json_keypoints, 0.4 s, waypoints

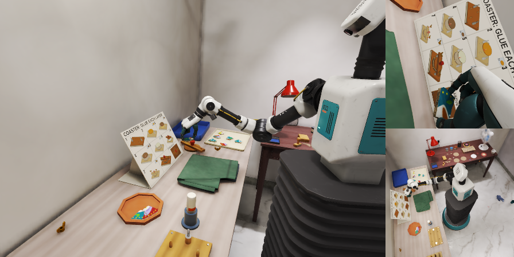R 541 -432 149, 8 -21 -97, 89 46 -3, 32, tips 14 14 125, 15 77 125, 6 45 64, -10 42 58, -22 41 52. Base. Camera 457 632 588, 5 -94 -34, -100 -7 4
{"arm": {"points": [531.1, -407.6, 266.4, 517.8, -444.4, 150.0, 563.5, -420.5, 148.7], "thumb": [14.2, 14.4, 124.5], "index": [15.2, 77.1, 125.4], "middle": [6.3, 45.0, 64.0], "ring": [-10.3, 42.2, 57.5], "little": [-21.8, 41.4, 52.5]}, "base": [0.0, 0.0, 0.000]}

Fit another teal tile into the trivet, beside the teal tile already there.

{"arm": {"points": [529.4, -407.2, 267.5, 523.5, -441.1, 151.0, 556.0, -424.1, 150.2], "thumb": [14.0, 22.6, 123.2], "index": [15.9, 70.0, 124.6], "ring": [-10.4, 42.5, 57.4], "little": [-21.3, 40.9, 52.8]}, "base": [-5.9, 37.6, 0.189]}
